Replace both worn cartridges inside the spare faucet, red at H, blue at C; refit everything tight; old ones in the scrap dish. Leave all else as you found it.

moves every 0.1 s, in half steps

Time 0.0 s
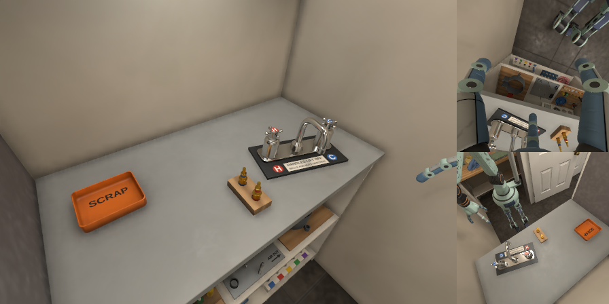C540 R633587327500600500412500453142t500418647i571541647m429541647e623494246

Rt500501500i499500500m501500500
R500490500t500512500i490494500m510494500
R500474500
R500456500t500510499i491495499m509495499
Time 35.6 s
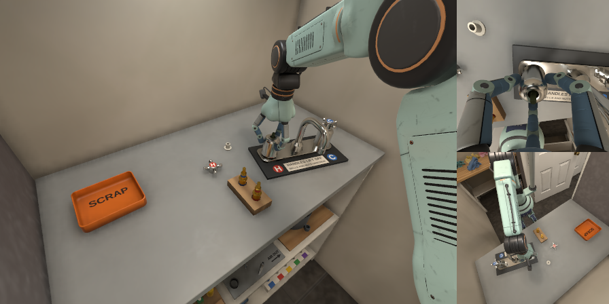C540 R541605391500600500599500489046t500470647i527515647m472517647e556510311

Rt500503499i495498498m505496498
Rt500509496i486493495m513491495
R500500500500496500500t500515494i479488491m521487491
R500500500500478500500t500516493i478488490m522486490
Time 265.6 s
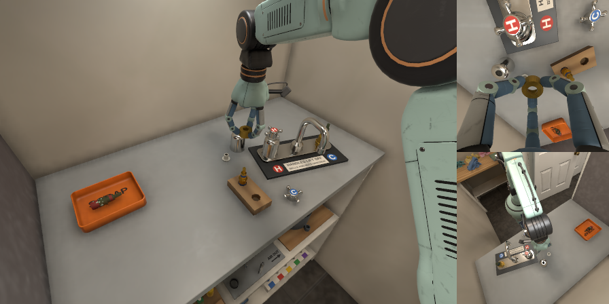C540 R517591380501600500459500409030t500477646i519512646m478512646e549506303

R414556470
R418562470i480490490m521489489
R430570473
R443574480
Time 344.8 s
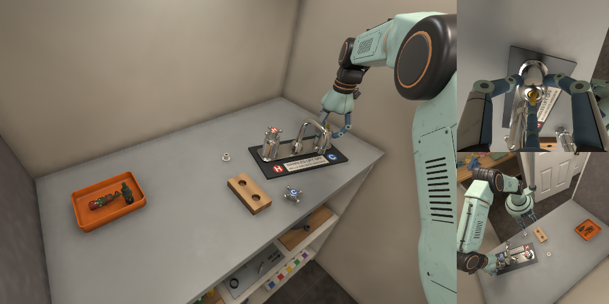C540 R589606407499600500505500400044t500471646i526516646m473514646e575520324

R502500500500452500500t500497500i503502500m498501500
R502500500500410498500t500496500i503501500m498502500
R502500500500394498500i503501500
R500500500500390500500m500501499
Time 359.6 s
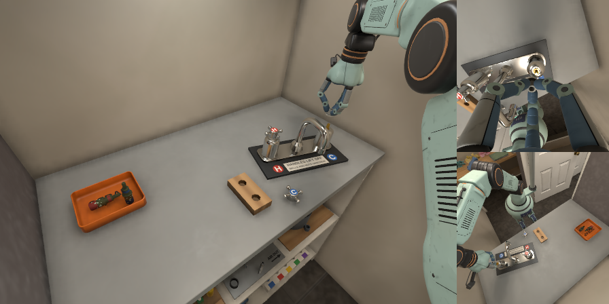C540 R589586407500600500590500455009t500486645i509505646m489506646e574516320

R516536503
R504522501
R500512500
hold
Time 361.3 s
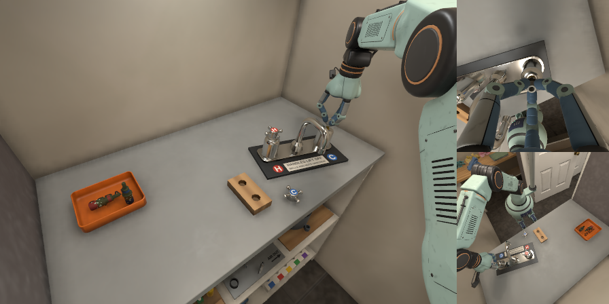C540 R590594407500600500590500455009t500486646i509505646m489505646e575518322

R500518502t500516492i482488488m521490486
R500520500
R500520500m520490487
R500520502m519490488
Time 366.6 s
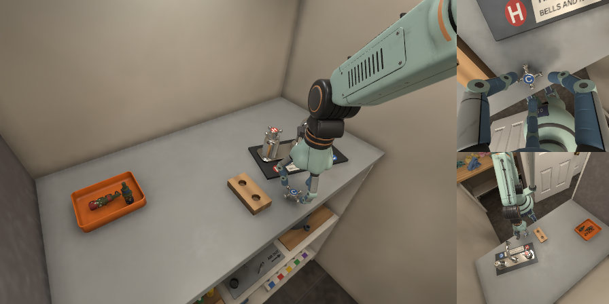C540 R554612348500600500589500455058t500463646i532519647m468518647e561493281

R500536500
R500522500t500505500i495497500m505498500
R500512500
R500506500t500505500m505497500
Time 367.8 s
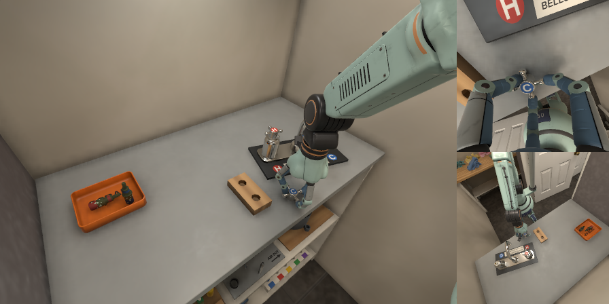C540 R554618348500600500589500454040t500472646i524514646m476514646e560495286

Rt500513495
hold
R500496500
R500478500
R502454500
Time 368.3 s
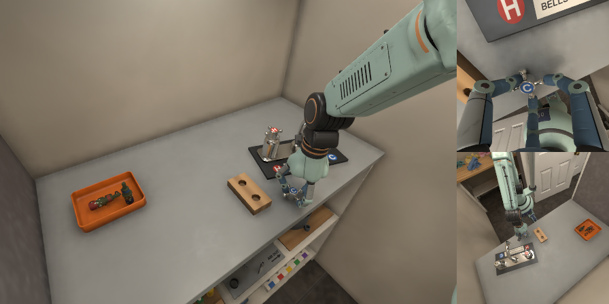C540 R554616348500600500589500454040t500472646i524514646m476514646e561494284

R503428503
R506406509
R514398521i488489494m511489494
R522400533
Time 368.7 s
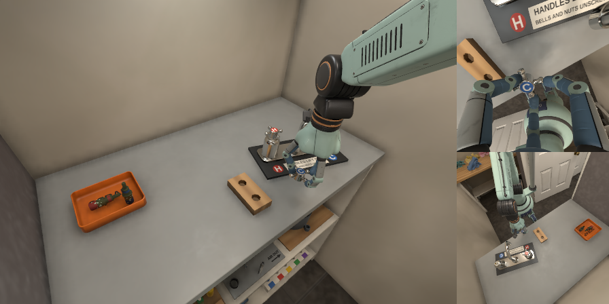C540 R556597351500600501589500454038t500471646i522515646m479515646e562491275

R529408545i489488494m511488494
R537420557
R545434569500498500500
R551448578i490488494m510488494
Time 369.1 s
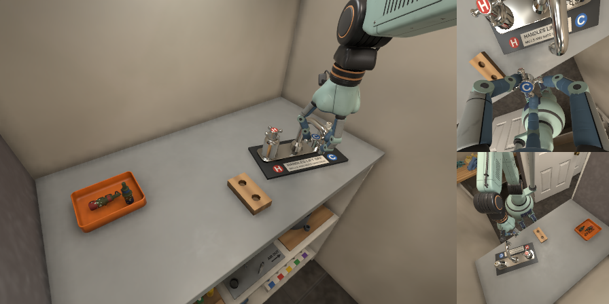C540 R564579363499600500589501455039t500470646i522514646m478514646e563492279

R555462585
R557476588
R558492590i491488495m510488495
R560504593
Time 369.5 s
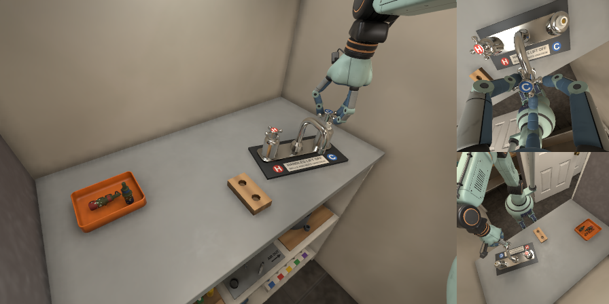C540 R576574382499600500589501455039t500469647i522514645m478513645e567499296

R558518590
R555530585
R549546576i491488495m508489495
R542556564502498498500
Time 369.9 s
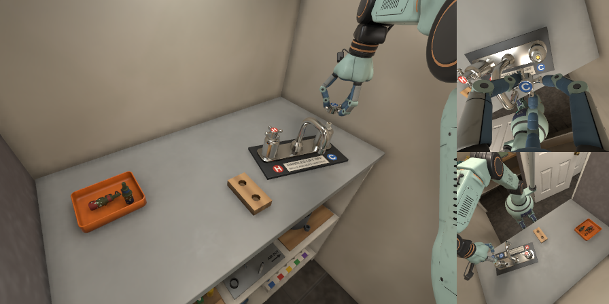C540 R588580400499600500589500455039t500469647i522513645m478513646e574511315

R526552540
R509540516
R499522504
R498510500500500500500t500516494i492488495m507488495
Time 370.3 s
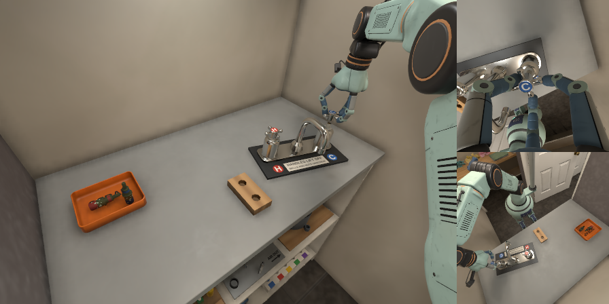C540 R592589406500600500590500456039t500469647i522513645m478513646e576516321

R500504500
hold
hold
Ri493488496m506489496
hold
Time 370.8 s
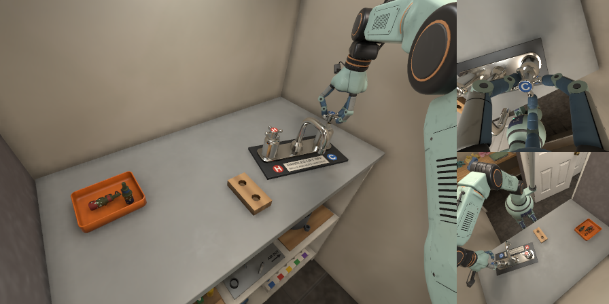C540 R592589406500600500590500456039t500468647i523512645m478512646e576516321

R500500500
hold
R502504498
R503508497
R505510497
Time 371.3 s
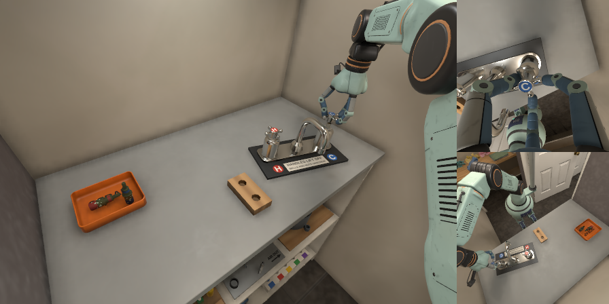C540 R592590406500600500590500456039t500468647i523512646m478512646e576516321

R504510499
R502510498
R500510500
R500510500
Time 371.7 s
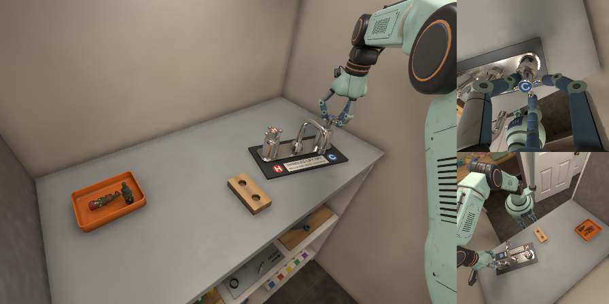C540 R593593405500600500590500456039t500468647i523512646m478512646e576516321

R500510500
R500512500
R500514500
R500516500
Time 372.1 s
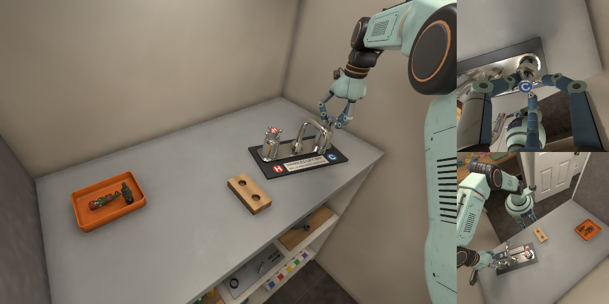C540 R593594405500600500590500456039t500469647i523512646m478512645e576517321

R500500500
hold
hold
hold
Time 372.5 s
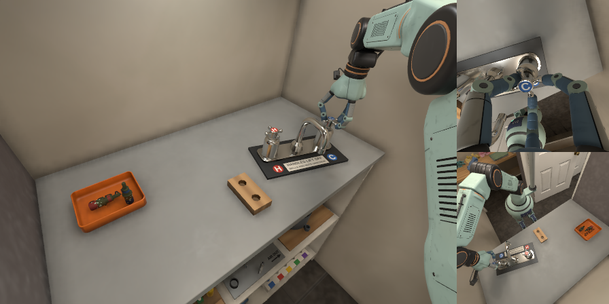C540 R593594405500600500590500456039t500468647i523512646m478512646e576517321

hold
R500498500
Rt500513496i493493497m505493498
Rt500505499i498497499m501497499
Rt500499500i501500500m499500500
Rt500497500i503501500m497501500
R498496500t500495500i505502500m496502500
R498484500
R500472500t500506500i496499501m503499501
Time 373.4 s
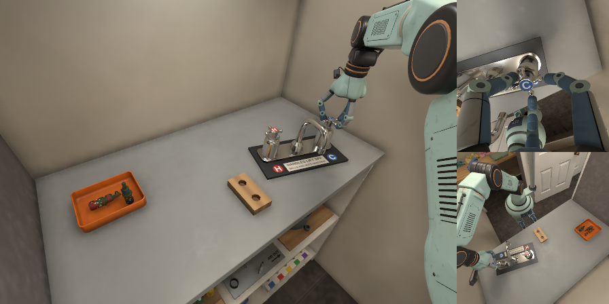C540 R592592405500600500590500456049t500463647i527515646m474514646e576516321

R500476500t500506500i496499501m504499501
R500486500t500506499
R498492502t500506500i495497500m505498500
R498492502i495497500m505497500
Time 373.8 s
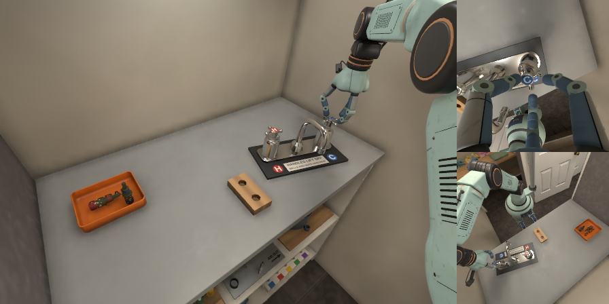C540 R592588405500600500590500456038t500471646i523513647m478513647e576516320

R498494502t500505500i495497500m505497500
R495494503t500505500i495497500m505497500
R495496503t500505500i495497500m505497500
R495496503t500505500i495497500m505497500
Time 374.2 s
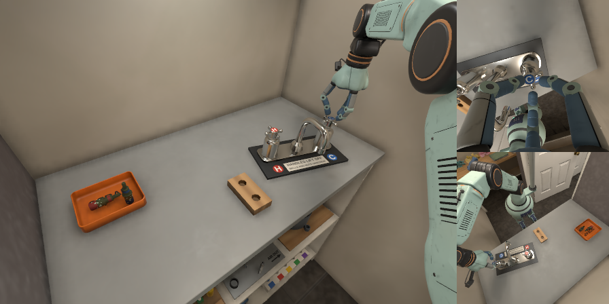C540 R591587406500600500590500456024t500477647i517510647m484509647e576516321

R493498503t500505500i494497500m505497500
R493500503t500505500i494497500m505497500
R493502503t500505500i495497500m505497500
R495504503t500505500i496498499
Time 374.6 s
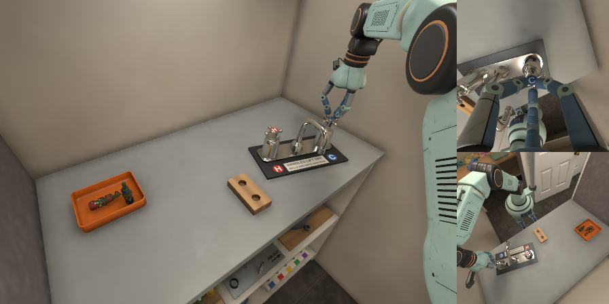C540 R590587407500600500590500456011t500484647i510506647m490506647e575517321

R497506503t500505500m502499499
R498506502t500505500
Rt500503498i495497497m505497497
Rt500501500i500499500m501500500
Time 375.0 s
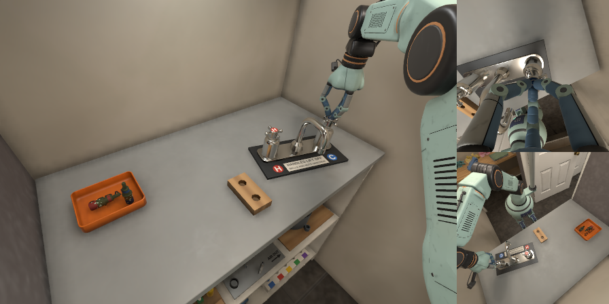C540 R589588407500600500590500456003t500489646i507505646m492504646e575517321

R500500500t500501500m499500500
Ri501501501m499501501
hold
R500504500
R500510500
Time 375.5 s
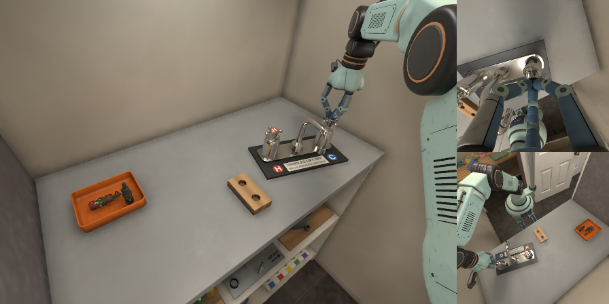C540 R589589407500600500590500456003t500490646i508505647m492505647e575517321

R500512500
R500512500
R500514502
R500518502
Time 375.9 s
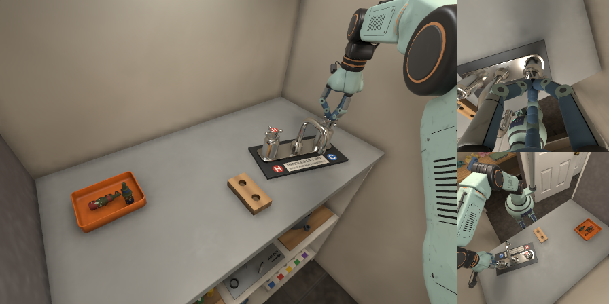C540 R589590407500600500590500456002t500490646i507505646m493504646e575517322

R502522502
R502524502m499501501
R500524500
R500522500t500500501i502500501m498501501
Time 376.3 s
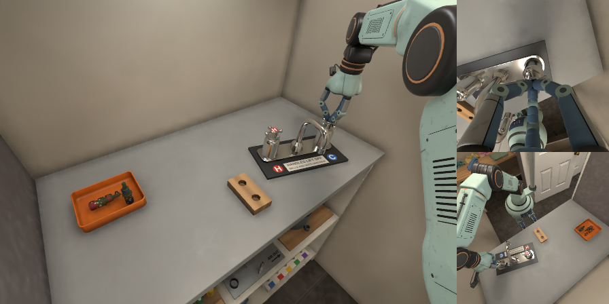C540 R589592407500600501590500456001t500491646i507505646m493504646e575517322

R502524500
R502530502
R502534500i502500501m498501501
R501502504500500500500
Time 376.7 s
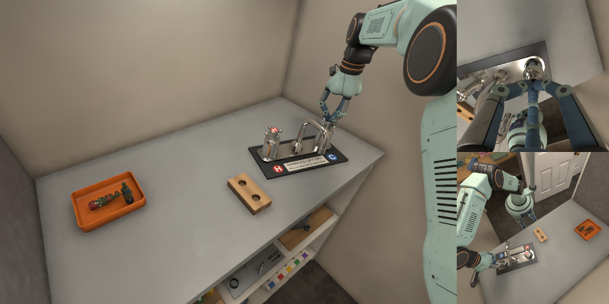C540 R589592407500600501590501456002t500491646i507505646m493505646e575517322

R502502502498500500500i503500502m497501502
Ri502500501m498501501
Ri501500501m500500501
Ri500501500
Rt500500499
R500504500i499501500
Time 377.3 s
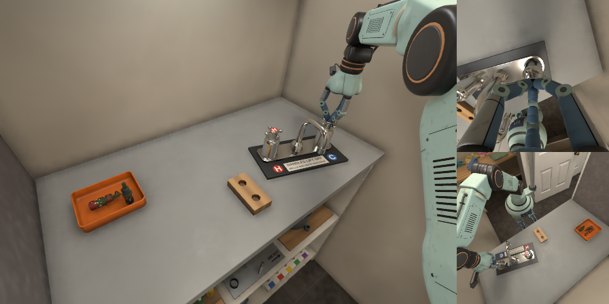C540 R589592407500600501590500456003t500490647i509505647m492505647e575517322

R500490500498500500500
R500470500496500499500t500498500i502502500m497502500
R497440493t500486500i512507500m487507500
R495418487t500474500i522513500m478513499
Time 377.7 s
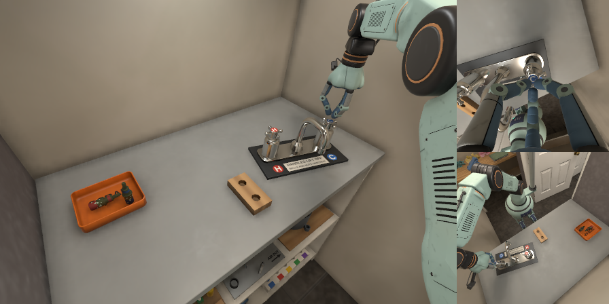C540 R589585407500600499590499456011t500486647i511507647m489507647e575517321

R491406476t500476500i522512500m478512500
R485408464
R476418448i507504500m493504500
R469430432
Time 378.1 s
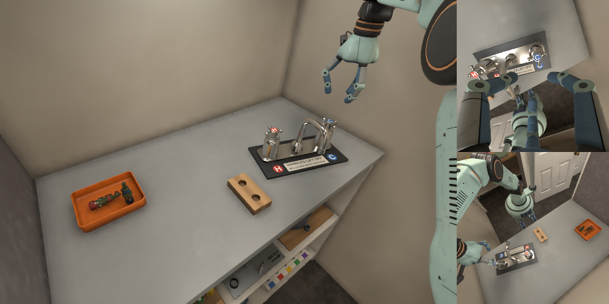C540 R586565399500600499590499456058t500463647i532518647m468518647e573509313

R467448423
R466464421
R471478436
R481490457
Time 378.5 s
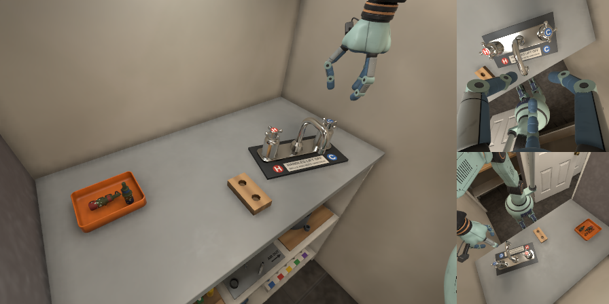C540 R579557383501600500590499456059t500462647i533519647m467519647e568499297

R490498478
R494500489
hold
R498500498
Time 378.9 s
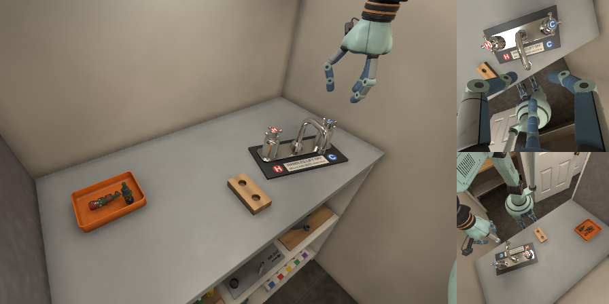C540 R577556380500600499590499456059t500462647i533519647m467519647e567497294

hold
hold
hold
hold
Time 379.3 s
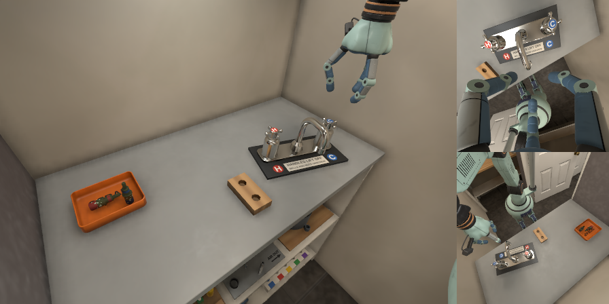C540 R577556380500600499590499456059t500462647i533519647m467519647e567497294

hold
hold
hold
hold
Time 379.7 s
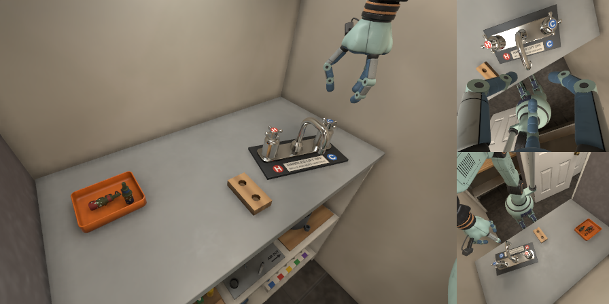C540 R577556380500600499590499456059t500462647i533519647m467519647e567497294

done
